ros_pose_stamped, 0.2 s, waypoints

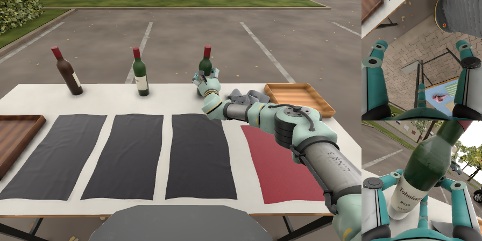R 830 -124 940, 100 0 0, 0 -100 0, 52, tips 0 -48 146, 18 19 143, -21 19 144. L 63 503 1172, 0 0 -100, 0 -100 0, 142, tips 0 82 147, 71 -41 147, -71 -41 147. Base. Head 0 45. Camera 109 2 1361, 70 0 -71, 0 -100 0
right_pose: {position: {x: 0.8298, y: -0.1237, z: 0.9396}, orientation: {x: 0.708, y: 0.000, z: 0.706, w: 0.001}}
right_gripper: {position: 0.0519}
right_thumb: {thumb_x: 0.0000, thumb_y: -0.0479, thumb_z: 0.1465}
right_index: {index_x: 0.0178, index_y: 0.0192, index_z: 0.1433}
right_middle: {middle_x: -0.0206, middle_y: 0.0187, middle_z: 0.1438}
left_pose: {position: {x: 0.0630, y: 0.5034, z: 1.1720}, orientation: {x: 1.000, y: 0.000, z: -0.002, w: 0.001}}
left_gripper: {position: 0.1421}
left_thumb: {thumb_x: 0.0000, thumb_y: 0.0820, thumb_z: 0.1466}
left_index: {index_x: 0.0711, index_y: -0.0411, index_z: 0.1465}
left_middle: {middle_x: -0.0711, middle_y: -0.0410, middle_z: 0.1465}
base: {forward: 0.0000, left: 0.0000, turn_left: 0.000}
head: {pan: 0.002, tilt: 0.784}

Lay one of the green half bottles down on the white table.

right_pose: {position: {x: 0.8182, y: -0.1232, z: 0.9676}, orientation: {x: 0.720, y: -0.024, z: 0.693, w: 0.002}}
right_gripper: {position: 0.0351}
right_thumb: {thumb_x: 0.0000, thumb_y: -0.0189, thumb_z: 0.1386}
right_index: {index_x: 0.0034, index_y: 0.0022, index_z: 0.1344}
right_middle: {middle_x: -0.0035, middle_y: 0.0019, middle_z: 0.1338}
left_pose: {position: {x: 0.0617, y: 0.5034, z: 1.1719}, orientation: {x: 1.000, y: 0.000, z: -0.001, w: 0.000}}
base: {forward: 0.0001, left: 0.0002, turn_left: 0.000}
head: {pan: 0.003, tilt: 0.784}
